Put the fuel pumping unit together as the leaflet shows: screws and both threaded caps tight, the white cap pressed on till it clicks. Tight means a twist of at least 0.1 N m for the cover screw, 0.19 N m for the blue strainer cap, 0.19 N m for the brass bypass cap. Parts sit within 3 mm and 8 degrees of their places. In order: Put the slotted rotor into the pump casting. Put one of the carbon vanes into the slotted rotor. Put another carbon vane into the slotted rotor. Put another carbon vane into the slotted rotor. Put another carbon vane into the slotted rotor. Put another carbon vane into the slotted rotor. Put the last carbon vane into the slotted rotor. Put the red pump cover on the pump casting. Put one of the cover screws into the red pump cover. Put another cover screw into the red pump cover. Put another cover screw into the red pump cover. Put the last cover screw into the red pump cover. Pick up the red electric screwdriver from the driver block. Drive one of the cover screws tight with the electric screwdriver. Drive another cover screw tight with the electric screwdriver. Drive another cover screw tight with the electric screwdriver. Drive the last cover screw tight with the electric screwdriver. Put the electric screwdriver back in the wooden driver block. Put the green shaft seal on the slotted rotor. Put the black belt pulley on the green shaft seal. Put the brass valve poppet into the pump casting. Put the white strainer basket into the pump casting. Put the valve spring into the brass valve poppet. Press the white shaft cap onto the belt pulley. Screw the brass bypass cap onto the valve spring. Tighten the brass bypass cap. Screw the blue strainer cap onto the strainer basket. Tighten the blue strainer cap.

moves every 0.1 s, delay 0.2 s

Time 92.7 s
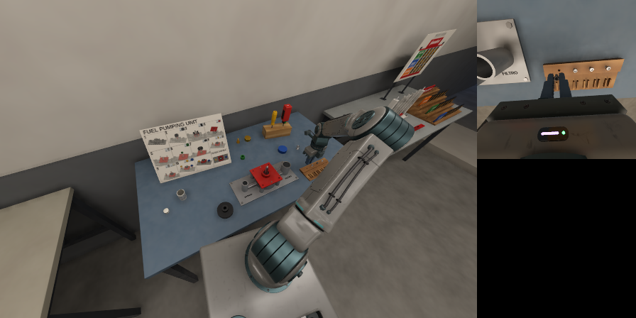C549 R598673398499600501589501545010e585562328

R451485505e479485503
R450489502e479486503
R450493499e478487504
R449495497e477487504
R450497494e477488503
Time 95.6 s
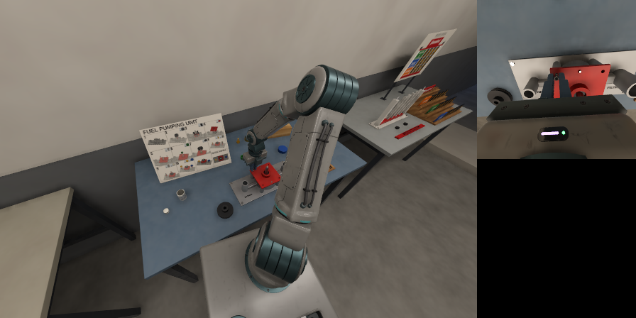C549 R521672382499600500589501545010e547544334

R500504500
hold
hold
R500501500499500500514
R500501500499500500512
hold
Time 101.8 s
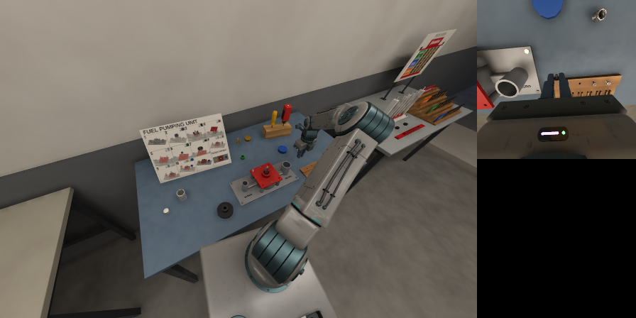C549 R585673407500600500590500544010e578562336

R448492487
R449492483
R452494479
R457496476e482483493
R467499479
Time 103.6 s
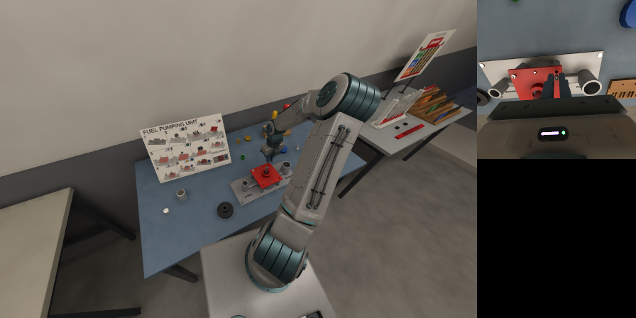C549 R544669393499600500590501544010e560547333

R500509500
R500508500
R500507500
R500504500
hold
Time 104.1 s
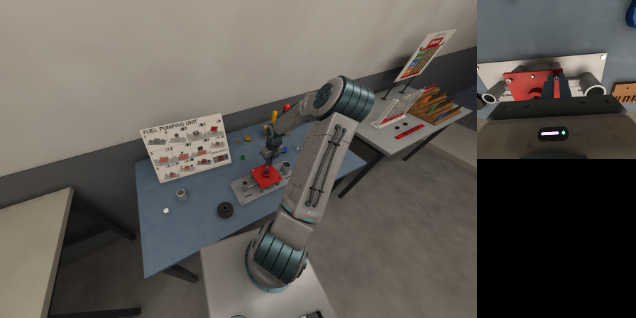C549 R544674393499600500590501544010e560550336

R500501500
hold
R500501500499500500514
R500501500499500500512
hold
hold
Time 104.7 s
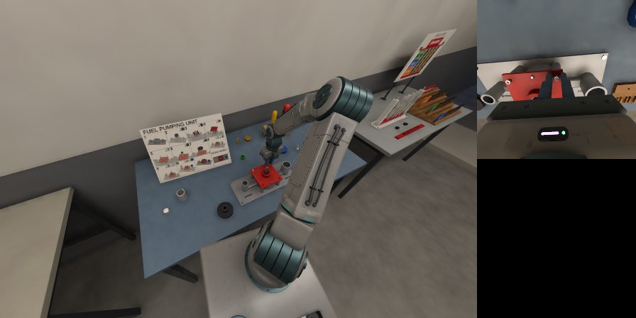C549 R544674393499600499590501544022e560550336

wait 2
R505492503
R511486508500500500503
R523490516
R535499522
R543503524500500500500
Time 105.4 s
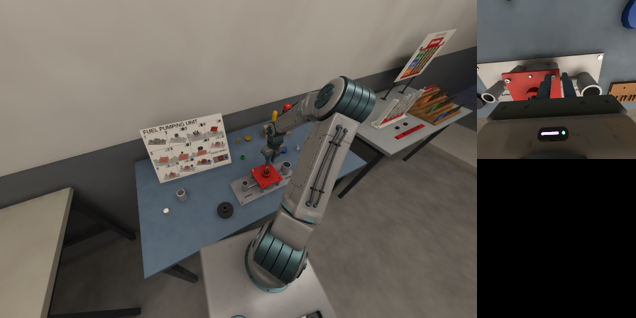C549 R547671396499600499590501544025e562550335

R546504521e524520504
R547505518e525520502
R548506515501500500500e523520502
R549506512e522519501
R549506509e521520500
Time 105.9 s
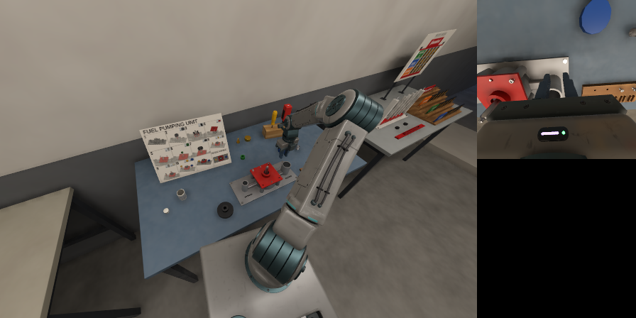C549 R571673407499600499590501545025e575561337

R549506506e521520499
R549507503
R550508500
R549509497
R547509493
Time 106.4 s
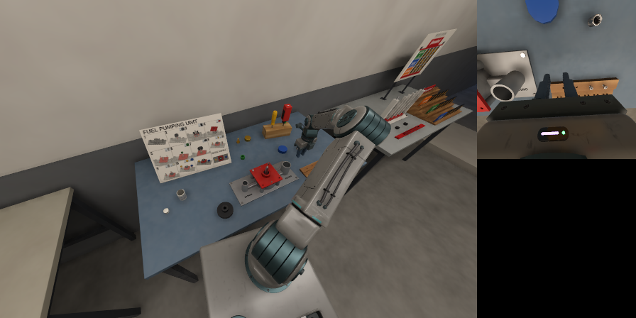C549 R597676410499600500589501545025e586572336

R543509491
R533508491
R521508493
R510505496
hold
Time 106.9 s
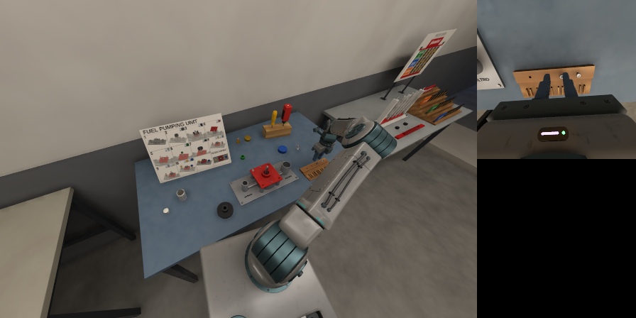C549 R619681407499600500589501545025e594580334

hold
hold
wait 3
R500505500
R500511500
R500513500
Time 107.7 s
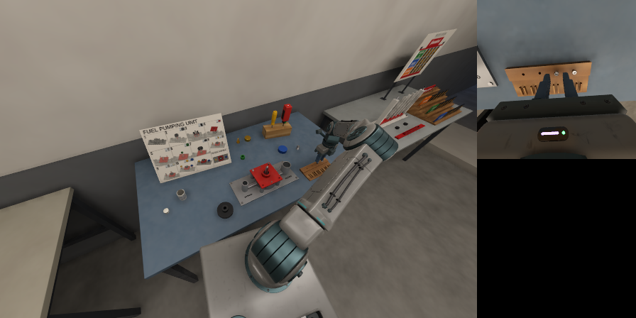C549 R621682406499600500589501545025e594580334

R500511500
R500506499
hold
hold
R500500500501500500475
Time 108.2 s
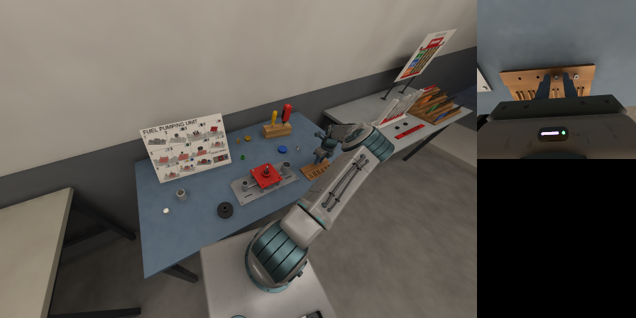C549 R621687406499600500589501545025e595583335

hold
R500500500500500500500
hold
hold
R499500500
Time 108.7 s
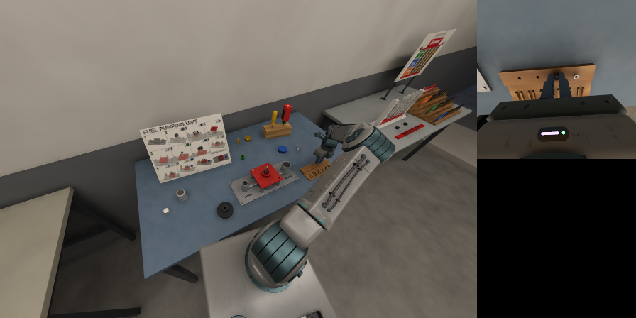C549 R621687406499600500589500545010e595583335

hold
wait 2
R500485500
R498472499e499485492
R487470493
R474476486
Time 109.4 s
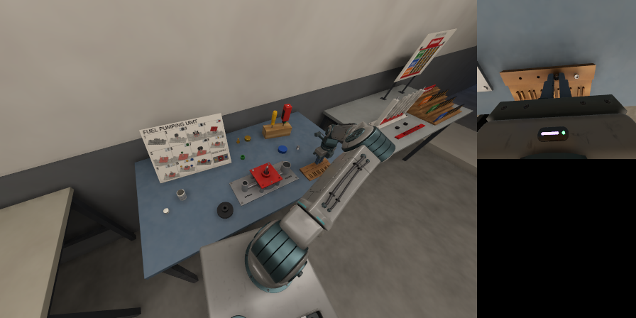C549 R621683406499600501589500545010e594579333

R463481481
R457486478
R455490477
R455492477
R454493476
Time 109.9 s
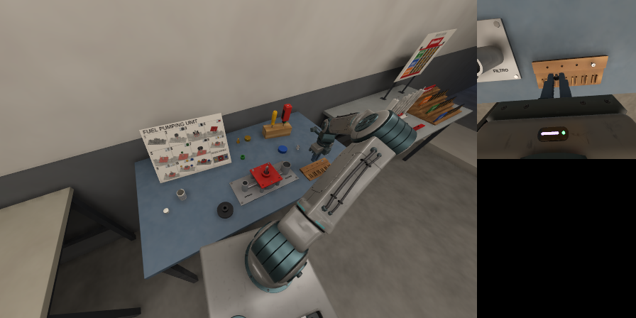C549 R604672397500600501590500545010e587560326

R454493476e482475489
R455494476
R456495476
R455496476
R454497476
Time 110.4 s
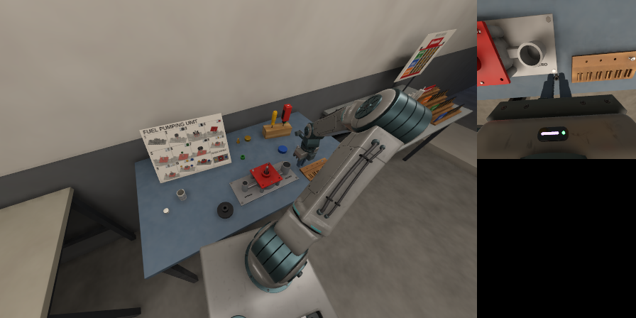C549 R579669384499600501590500544010e575547320

R455497476
R455497476
R454498476
R454499477
R456500478e478491497
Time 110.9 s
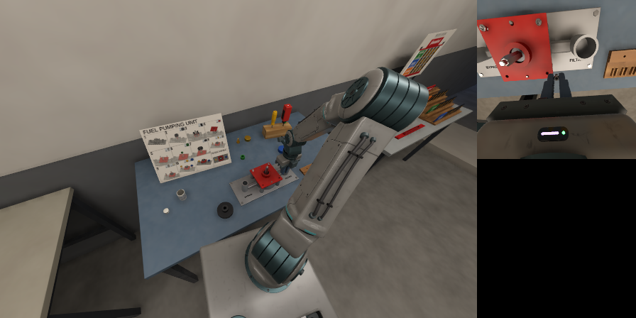C549 R555667371499600501590500544010e560537317

R460501479
R469503483
R479504489
R489503494
hold
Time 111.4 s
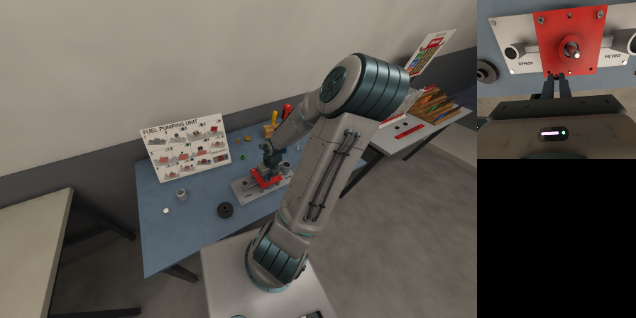C549 R534667360499600500590500544010e550533317

hold
hold
hold
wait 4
R500505500
R500511500
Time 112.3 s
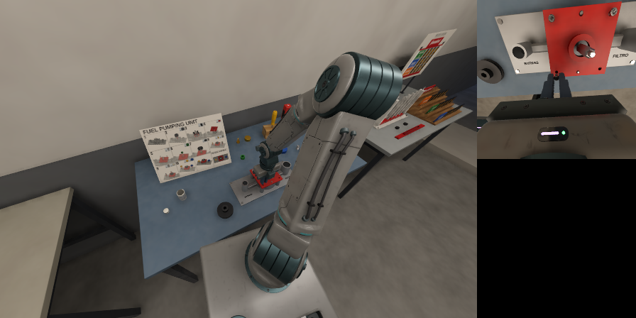C549 R532668359499600500590501544010e549533317

R500511500
R500509500
R500508500
R500507500
R500504501
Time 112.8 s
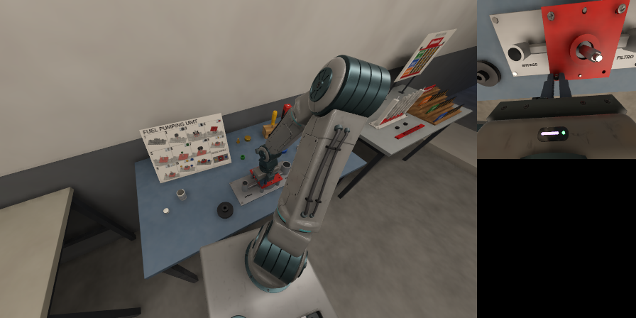C549 R532673359499600500590501544010e549536322

hold
hold
R500502500500500500514
R500502500500500500512
hold
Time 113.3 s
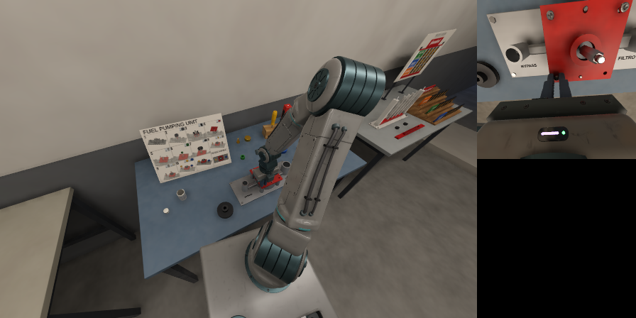C549 R532674360499600500590501544017e549536323

hold
hold
hold
R504489502
R511480506500500500503
R526482513
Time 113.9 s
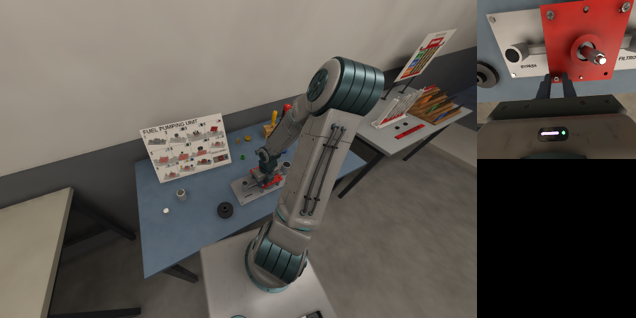C549 R533673360499600500590501544022e549536321

R539491520
R546498525e531510500
R548501525e532514502
R548502525e529515504
R547503525e527516505
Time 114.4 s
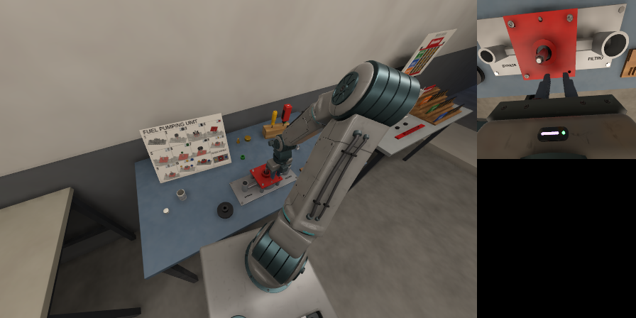C549 R553668370499600500590501544025e562538318

R547505525
R547506524
R547506525
R547506525
R547507525
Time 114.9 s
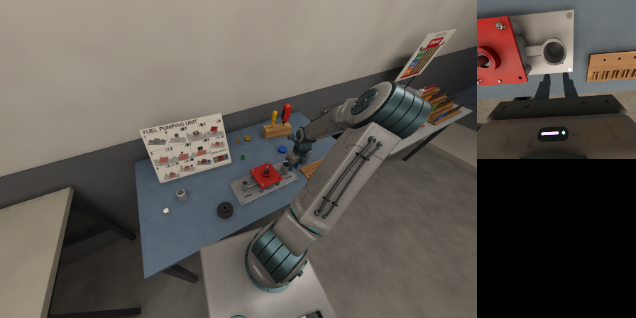C549 R579671384499600500589501545025e577549322

R547507524e524528508
R547508524
R547509524
R546509525
R546509525
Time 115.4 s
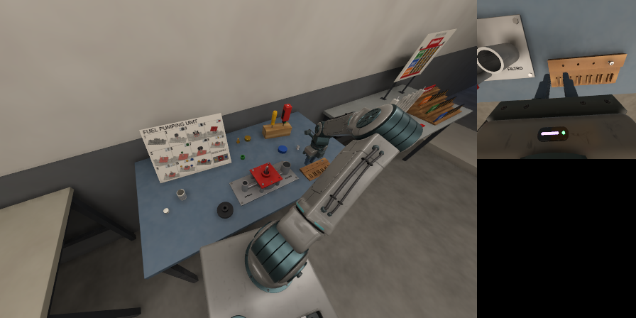C549 R604675397499600500589501545025e589564327

R545510524
R542511522
R532511517
R522509512
R511505506
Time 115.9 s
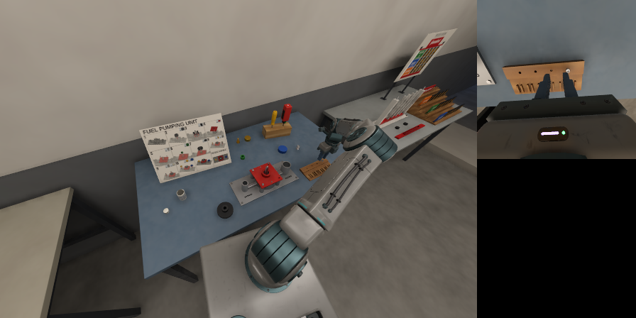C549 R627681409499600500589501545025e595585335

hold
hold
hold
hold
hold
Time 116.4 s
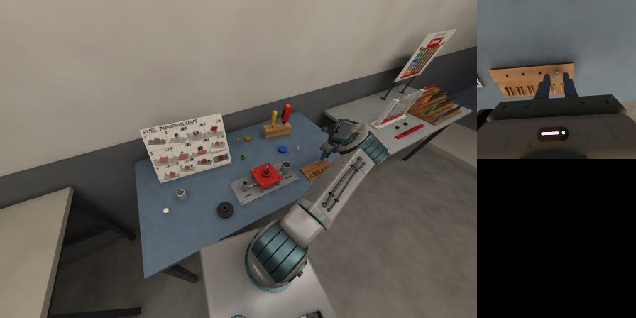C549 R630682410499600500589500545025e595588337

hold
R500506501
R500512501
R500513501
R500510500
R500506499
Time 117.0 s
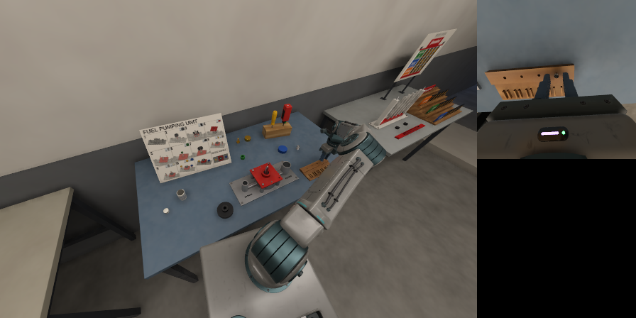C549 R630686411499600500589500545025e596591338

hold
hold
R500499500500500500475
hold
hold
hold
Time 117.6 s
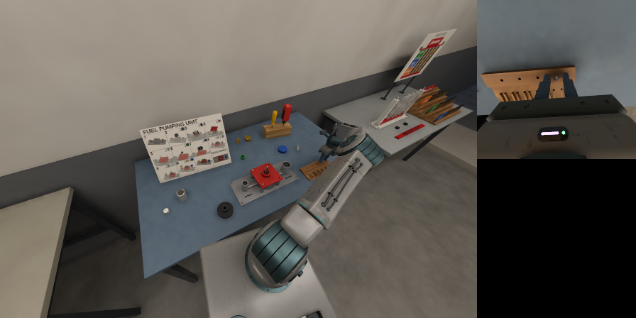C549 R630687411499600500589500545010e596592338

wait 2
R499486500e502493495
R496473498
R483473491
R467483483
R457487478
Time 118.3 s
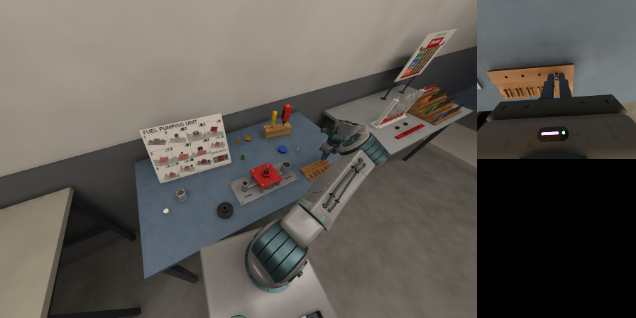C549 R628681410500600500589500545010e595584335

R453488475
R452490475
R451491474
R451491474e482469486
R451492475
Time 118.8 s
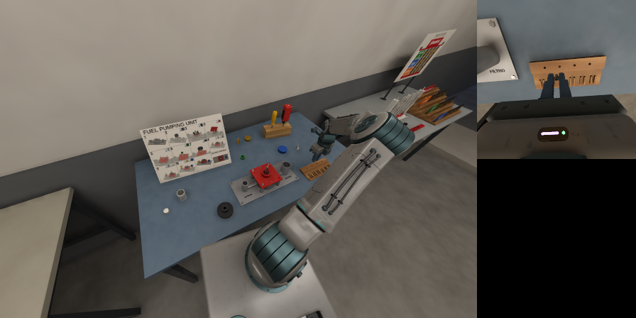C549 R605674397500600501589500545010e587562326

R452492475
R452493475
R452493474
R452494474
R453495475
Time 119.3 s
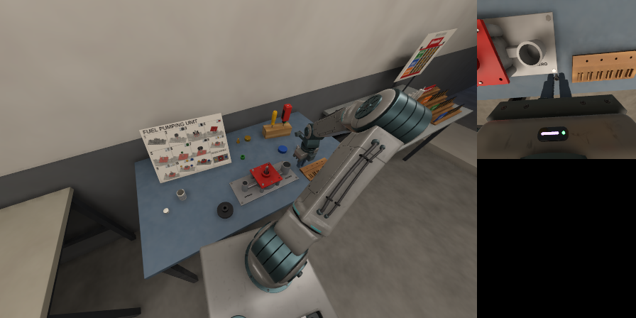C549 R579669384500600500590500544010e575546320

R456497477e479484494
R465499482
R476502488
R488502494
hold
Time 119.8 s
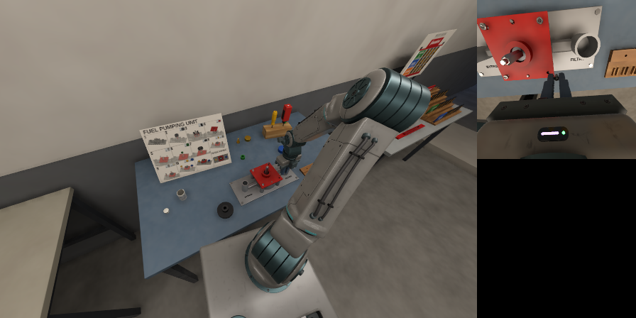C549 R557667372500600500590500544010e564539318

hold
hold
R500500500
hold
hold
hold
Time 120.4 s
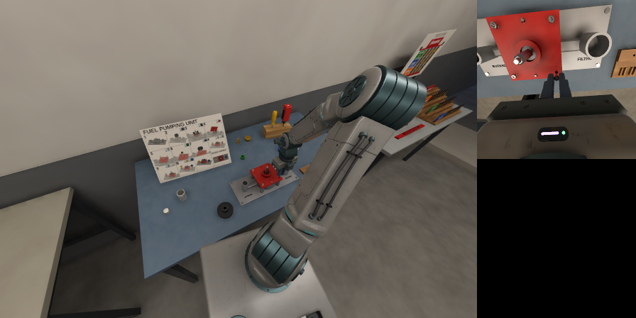C549 R555668371499600500590501544010e563539318

hold
R500506500
R500511499
R500511500
R500509500
R500508500
R500507500
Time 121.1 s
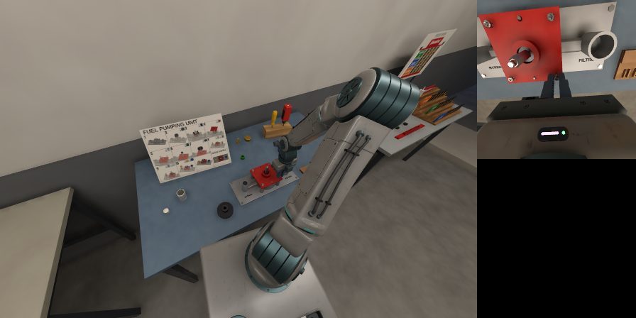C549 R555672371499600500590501544010e564541321

R500505500
hold
hold
R500501500500500500514
R500501500500500500512
R500501500
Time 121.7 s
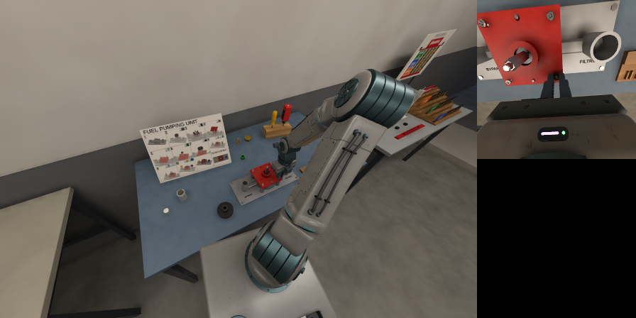C549 R555674371499600500590501544012e564542322

hold
hold
hold
R500485501
R500469502
R501458504
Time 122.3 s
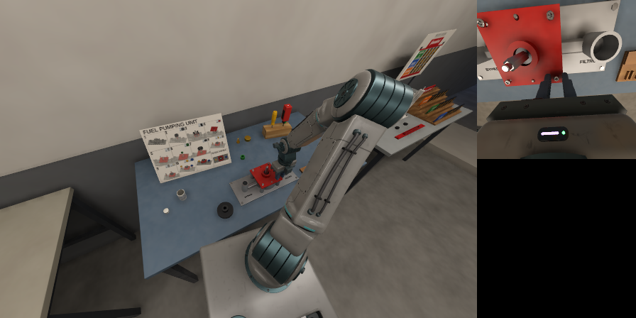C549 R555672371499600500590501545022e564541321

R502453506
R503450508e491484472
R502449508
R503449508
R502450509
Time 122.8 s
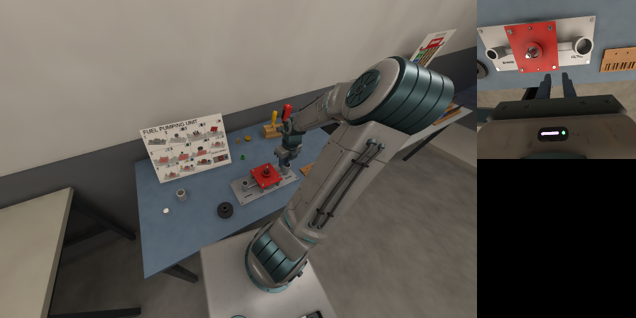C549 R556647374499600501590500544022e558531306

R502452509
R503456508
R502466506
R501477505
R501489503
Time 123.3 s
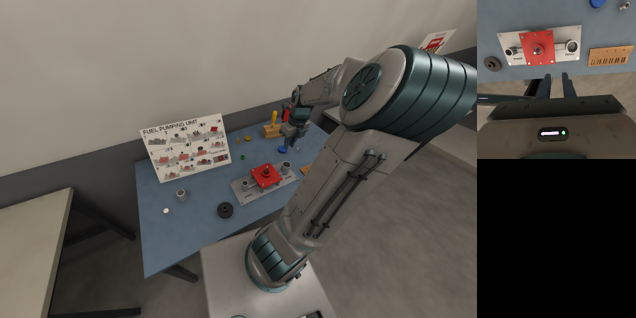C549 R557622379499600501589501545022e550526298

hold
hold
hold
R501500500
B496500495
B490500486
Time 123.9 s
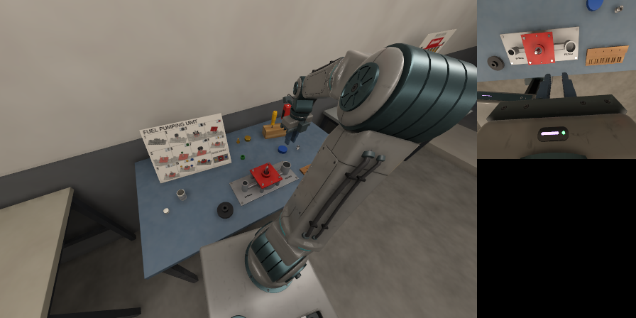C549 R557620379499600501589501545022e550526298

B482500474
B474501462
R501500499 B467501452
B462502444
R501499499 B457503437
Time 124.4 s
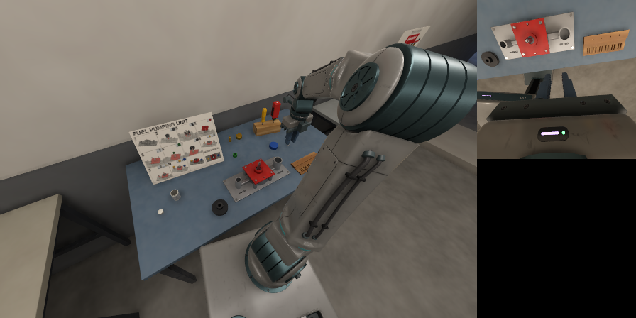C549 R558620379499600500589501545022e550526298

B452503430
B448504427
R500500499 B445504423
R500500499500501500500 B443505419
B442505419
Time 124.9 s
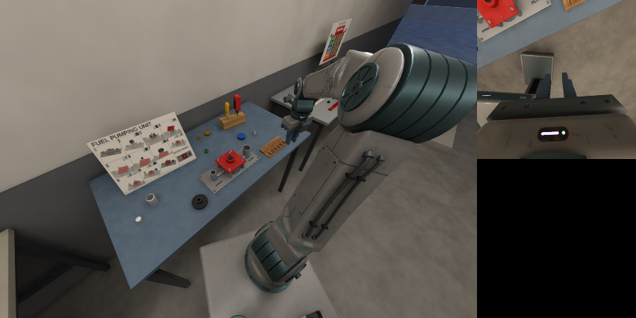C549 R558620379499600500589501545022e550526298

B443505420
B444505424
B446504427
B450504432
B454504437
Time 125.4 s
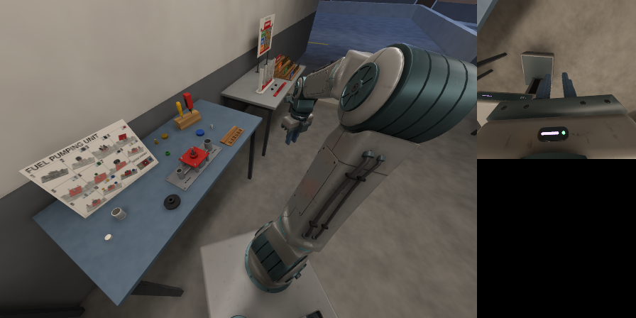C549 R558620379499600500590501544022e550526298

B459503443
B464503453
B470502462
R499500501 B477502471
R498500501500499500500 B485501482
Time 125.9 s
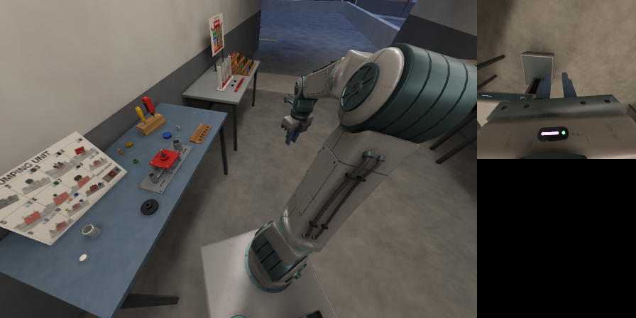C549 R558619379499600501590501544022e550526298

B493501491
B501501497
B510501496
B518501492
R499501502 B527501487
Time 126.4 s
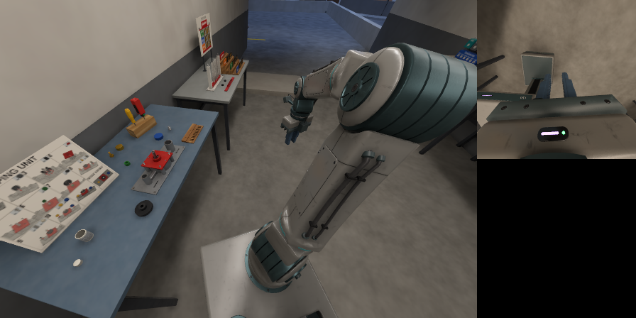C548 R557619379499600501589501545022e550526298

B535500482
B543500480
B550499479
R500500500 B556499479
B561498478
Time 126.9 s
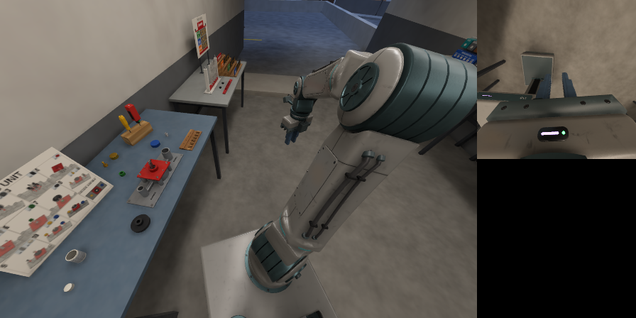C549 R557619380499600501589501545022e550526298

B565498478
B568498478
B569498479
B570497479
R501500500 B570497479
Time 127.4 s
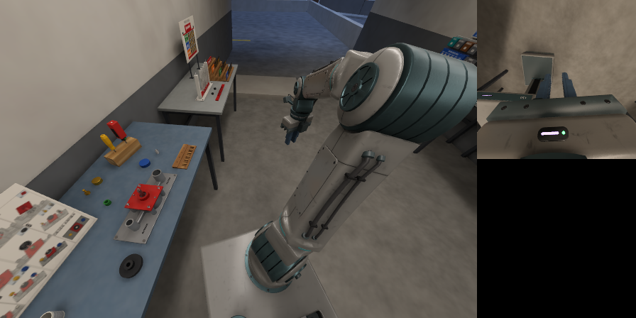C549 R557620379499600501589501545022e550526298

B568497482
R500500501 B565498485
B562498486
B557498487
B550498488
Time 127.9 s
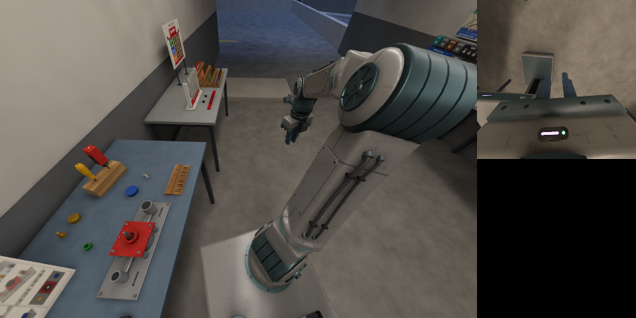C549 R558620379499600501589501545022e550526298

B543498492
B536499494
R500500499 B528499497
B519499498
B510499498
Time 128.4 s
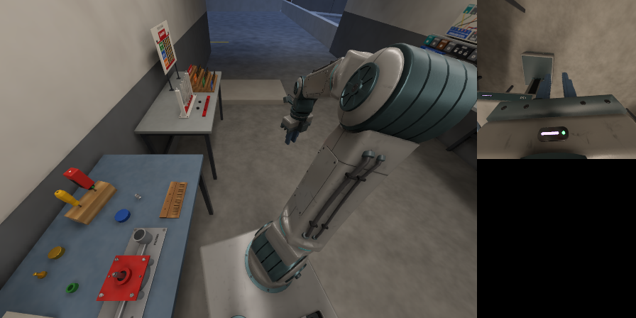C549 R558620379499600500589501545022e550526298

B503499501
B501499506
B503499514
B505499522
R499500501 B507499532
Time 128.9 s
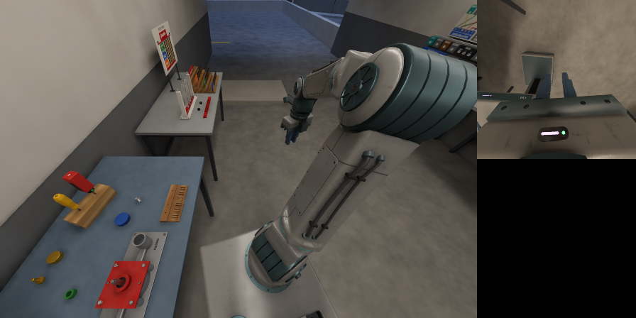C549 R558620379499600501589501545022e550526298

B509499540
R499500500 B511499547
B512500554
R499500500 B514500562
B515500568
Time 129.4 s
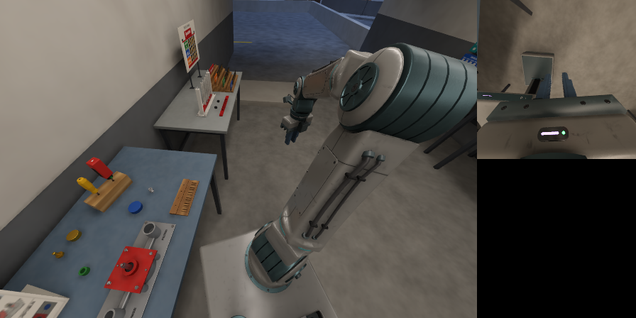C549 R557620379499600501589501545022e550526298

B516500573
B517501579
R499500500 B519501584
B520501587
B520501589
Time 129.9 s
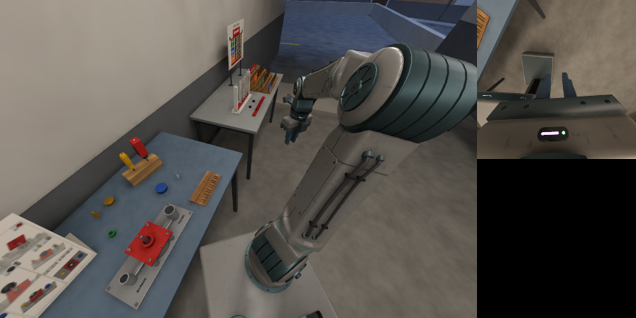C549 R557620379499600501589501545022e550526298

B520501592
B520502593
B520502592
B520502590
B520502588
